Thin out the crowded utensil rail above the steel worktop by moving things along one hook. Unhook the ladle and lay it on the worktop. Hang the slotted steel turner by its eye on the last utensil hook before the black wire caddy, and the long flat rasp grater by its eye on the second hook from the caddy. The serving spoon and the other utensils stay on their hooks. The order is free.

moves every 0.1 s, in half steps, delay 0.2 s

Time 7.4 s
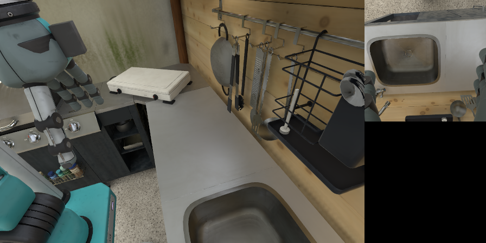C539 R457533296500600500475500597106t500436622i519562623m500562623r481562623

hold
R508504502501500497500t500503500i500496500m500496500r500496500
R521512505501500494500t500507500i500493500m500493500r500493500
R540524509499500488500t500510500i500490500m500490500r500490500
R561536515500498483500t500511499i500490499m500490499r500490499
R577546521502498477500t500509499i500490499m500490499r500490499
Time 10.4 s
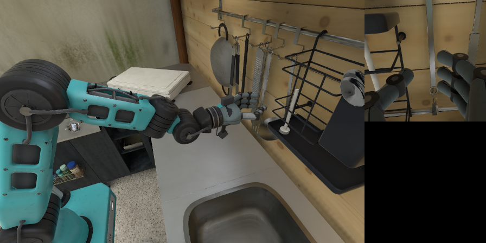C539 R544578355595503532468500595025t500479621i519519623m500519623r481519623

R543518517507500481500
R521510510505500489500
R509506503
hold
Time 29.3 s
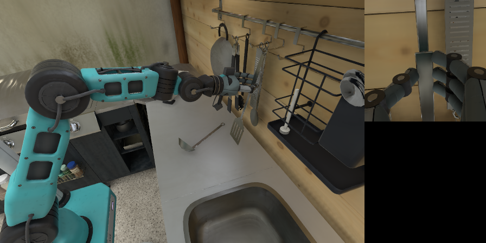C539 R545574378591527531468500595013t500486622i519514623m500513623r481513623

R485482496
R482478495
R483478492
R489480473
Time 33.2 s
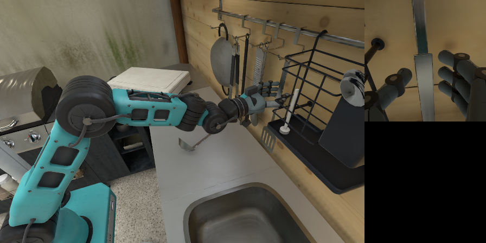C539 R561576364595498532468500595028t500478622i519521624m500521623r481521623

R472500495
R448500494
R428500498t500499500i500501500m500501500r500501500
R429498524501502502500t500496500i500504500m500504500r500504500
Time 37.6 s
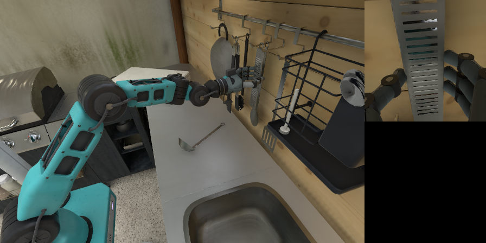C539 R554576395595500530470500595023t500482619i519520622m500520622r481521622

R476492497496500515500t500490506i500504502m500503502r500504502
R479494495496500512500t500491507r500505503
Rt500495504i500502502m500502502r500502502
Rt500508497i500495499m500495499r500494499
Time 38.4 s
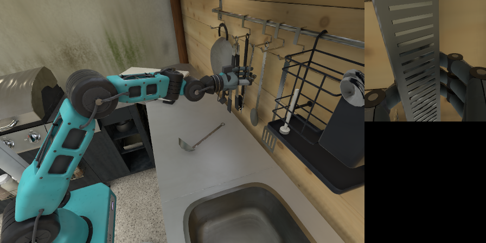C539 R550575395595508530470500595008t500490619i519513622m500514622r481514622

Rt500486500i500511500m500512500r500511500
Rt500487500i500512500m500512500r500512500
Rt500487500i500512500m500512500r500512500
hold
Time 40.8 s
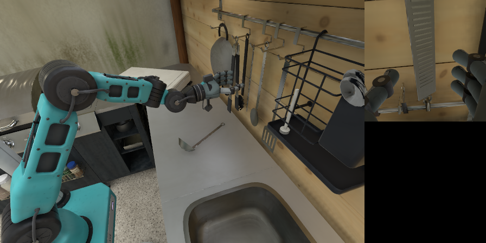C539 R534575389595500532468500595056t500464622i519535623m500535623r481535623

R515440487500468500500t500506500i500493500m500493500r500493500
R515440487500468500500t500510500i500490500m500490500r500490500
R512454492500474500500t500512500i500488500m500489500r500488500
R508470494499484498500t500512500i500488500m500488500r500488500
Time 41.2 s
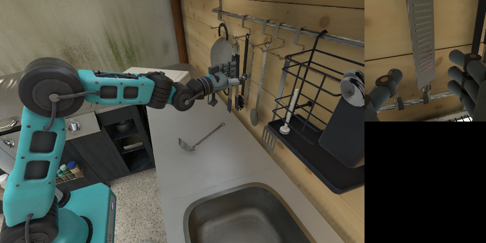C539 R537565388587500549451500587047t500468622i519530623m500530623r481530623

R503486498500492500500t500508500i500495500m500495500r500495500
R503494501500496500500t500508498i500496499m500496499r500496499
R509498506t500501500i500499500m500499500r500499500
R518502512t500503500i500495500m500496500r500496500
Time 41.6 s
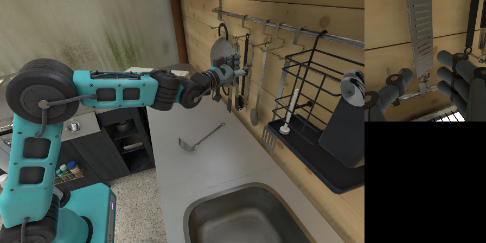C539 R539559387582500558442500582024t500480622i519519623m500519623r481519623

R526502516t500505499i500498500m500498500r500498500
R530500519t500513495i500494498m500494498r500494498
R525500515t500501500i500498500m500498500r500498500
R516500509t500503500i500498500m500498500r500498500
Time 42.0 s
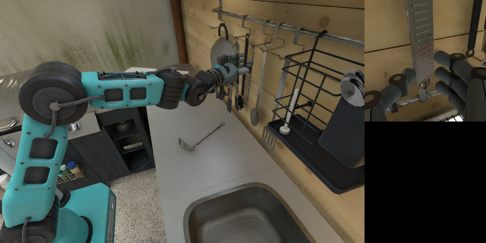C539 R543560390582500558442500582018t500484621i519516623m500517623r481517623

R511500505i500499500r500499500
R511500505t500503500i500497500m500498500r500498500
R511500505t500496502i500501501m500501501r500500501
R511500505t500495502m500501501r500501501
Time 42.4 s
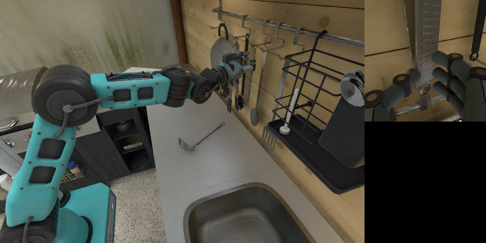C539 R546560391582500558442500582011t500488620i519513622m500514622r481514622

R509500503t500494502
R509500503i500501500
R509500503t500499500
R511502505
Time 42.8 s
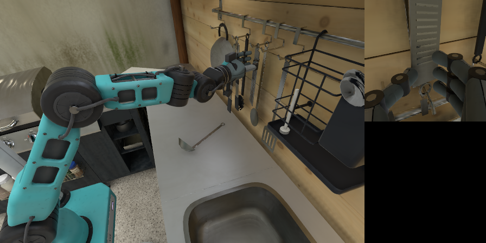C539 R548559392582500558442500582016t500484622i519515623m500515623r481514623

R511500505
R508500504
R501500502t500501500
R494500499
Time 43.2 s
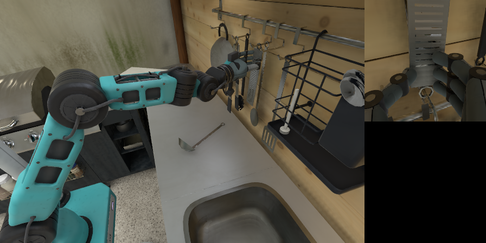C539 R550560393582500558442500582017t500483622i519515623m500515623r481514623

R492498498
R492498498t500501499
R492500498
R488502496
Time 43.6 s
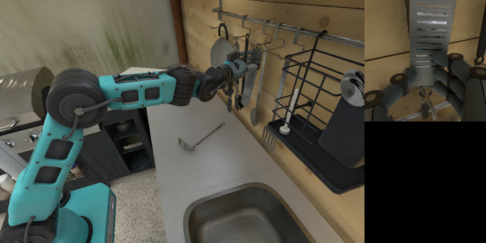C539 R549559393582500558442500582017t500483622i519515623m500515623r481514623

R477500494
R466502492t500498500i500502500m500502500r500502500
R461508492500504500500t500497500m500503500r500503500
R463520491500510500500t500498500m500502500r500502500
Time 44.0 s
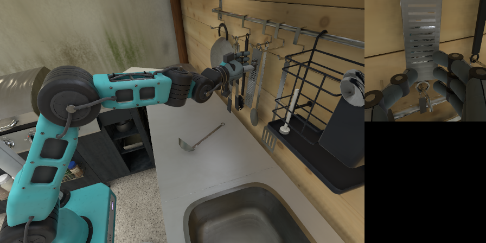C539 R544560392582500558442500582016t500484621i519515623m500515623r481515623

R473538496500522500500t500496500i500504500m500504500r500504500
R487554499499530503500t500498500i500502500m500501500r500502500
R493562504499532503500t500495500i500505500m500504500r500505500
R494556502500530500500t500498500i500501500m500501500r500501500
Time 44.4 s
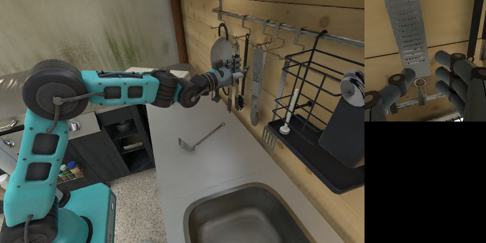C539 R539567391589500546454500589023t500481621i519518623m500518623r481518623

R495544503500524500500t500496500i500504500m500505500r500504500
R497526502500516500500t500493500i500507500m500507500r500507500
R500512500t500490500i500510500m500510500r500510500
Rt500488500i500511500m500511500r500511500
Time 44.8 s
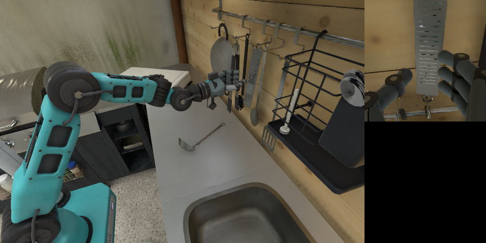C539 R538575391595500532468500595029t500478622i519521623m500521623r481521623

R502500499500502500500t500490500i500509500m500509500r500509500
R500500500
hold
hold
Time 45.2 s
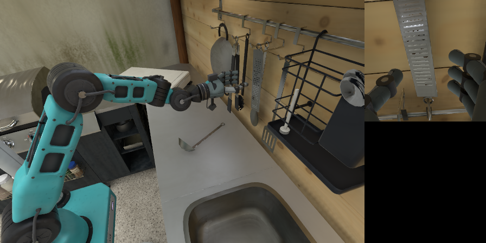C539 R538576391595500530470500595051t500467622i519532623m500532624r481532624

hold
hold
hold
hold
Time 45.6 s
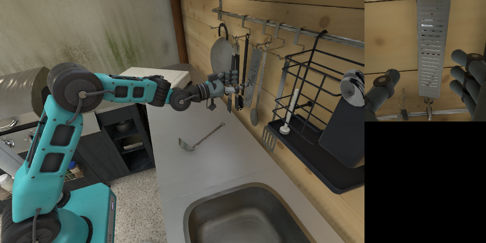C539 R538576391595500530470500595055t500464622i519534623m500534624r481534623

hold
hold
hold
hold
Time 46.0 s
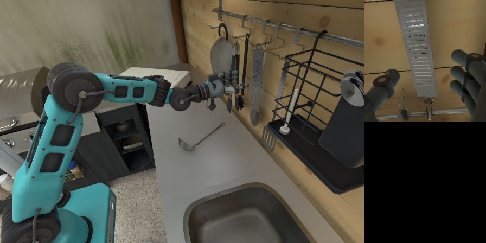C539 R538576391595500530470500595055t500464622i519534623m500534623r481534623

hold
hold
hold
hold
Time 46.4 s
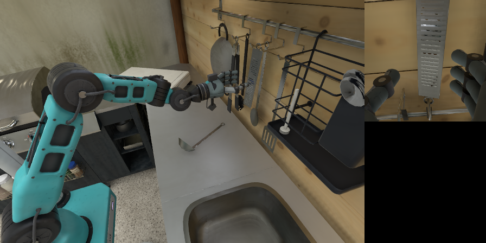C539 R538576391595500530470500595055t500464622i519534623m500534623r481534623

hold
hold
hold
hold
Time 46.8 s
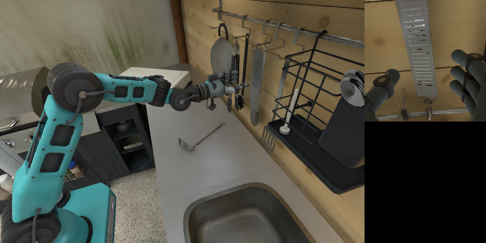C539 R538576391595500530470500595055t500464622i519534623m500534623r481534623

hold
hold
hold
hold
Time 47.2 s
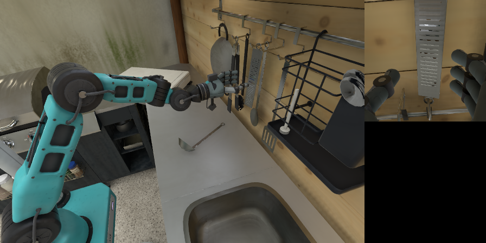C539 R538576391595500530470500595055t500464622i519534623m500534623r481534623

hold
hold
R502500499500496500500
R502500496500490500500
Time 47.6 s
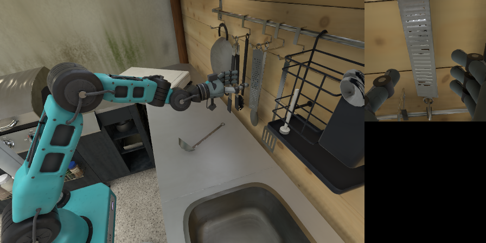C539 R538576391595500530470500595055t500464622i519534623m500534623r481534623

R505500489500482500500
R506500484500476500500
R507500481500474500500
R506496484500472500500
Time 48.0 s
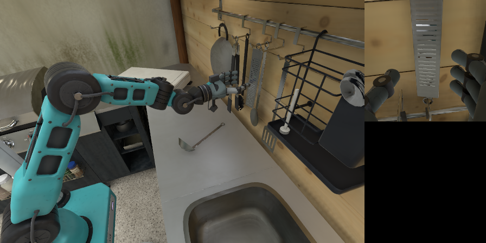C539 R539577389592501540460500592055t500464622i519534623m500534623r481534623

R505498489500478500500
R503500493499486498500
R501500497
R501500497500496500500
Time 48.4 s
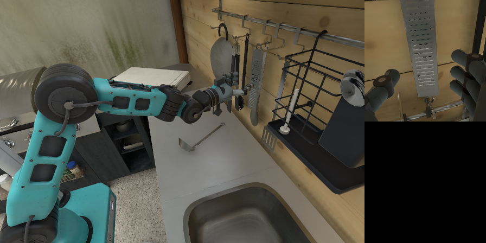C539 R540576387585500552448500585055t500464622i519534623m500534623r481534623

hold
hold
hold
hold
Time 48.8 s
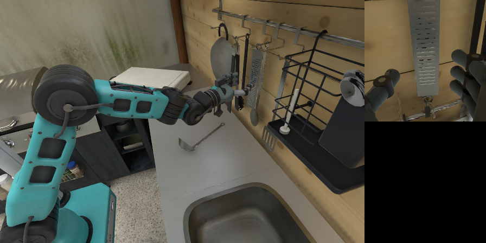C539 R540576387584500555445500584055t500464622i519534623m500534623r481534623

hold
R500500500
hold
R504500502
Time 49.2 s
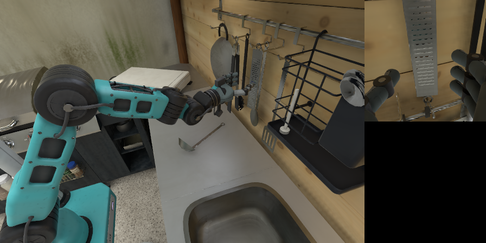C539 R540576387584500555445500584055t500464622i519534623m500534623r481534623

R512500507
R523502513500502500500
R535500523
R540500526
